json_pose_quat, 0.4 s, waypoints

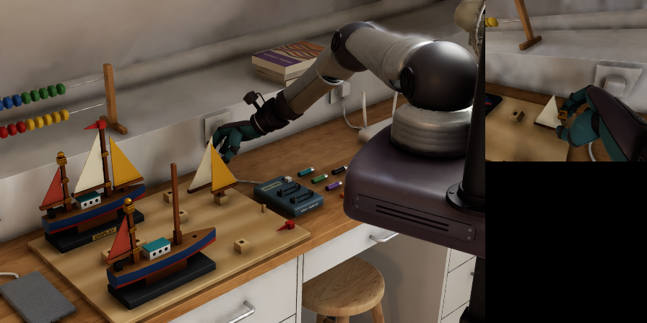R 688 -287 72, 19 62 -76, 95 -30 0, 22, tips 15 29 124, 24 65 126, 6 65 125, -10 41 66, -21 39 60. Base. Camera -260 1064 891, 48 -75 -45, -84 -54 -1
{"arm": {"position": [0.688, -0.287, 0.072], "rotation": [0.204, -0.757, -0.556, -0.276], "gripper": 0.022, "thumb": [0.015, 0.029, 0.124], "index": [0.024, 0.065, 0.126], "middle": [0.006, 0.065, 0.125], "ring": [-0.010, 0.041, 0.066], "little": [-0.021, 0.039, 0.060]}, "base": [0.000, 0.000, 0.000]}

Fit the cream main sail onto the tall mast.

{"arm": {"position": [0.693, -0.265, 0.056], "gripper": 0.020, "index": [0.023, 0.065, 0.125], "middle": [0.006, 0.064, 0.125], "ring": [-0.011, 0.041, 0.066], "little": [-0.021, 0.039, 0.059]}}
